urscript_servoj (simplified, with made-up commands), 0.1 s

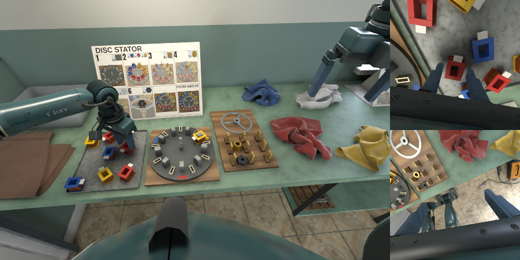R joints -15 124 22 107 -57 85 -140, 390 -366 297, 0 0 -100, -25 -97 0, 110. L joints 79 38 -92 85 -98 80 16, 515 195 43, 0 0 -100, 54 84 0, 45. Torso joints 380. Base. Camera 109 -9 509, 69 -7 -72, -11 -99 0
right: servoj([-0.2560, 2.1598, 0.3811, 1.8614, -1.0025, 1.4749, -2.4396])
right: rq_move(0)
left: servoj([1.3795, 0.6572, -1.6130, 1.4838, -1.7099, 1.3950, 0.2754])
left: rq_move(150)
set_torso([0.380])
set_base([0.000, 0.000, 0.0000])

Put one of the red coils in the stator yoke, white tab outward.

left: servoj([1.3624, 0.6525, -1.6189, 1.4737, -1.7224, 1.3754, 0.2714])
set_base([0.000, 0.000, 0.0001])
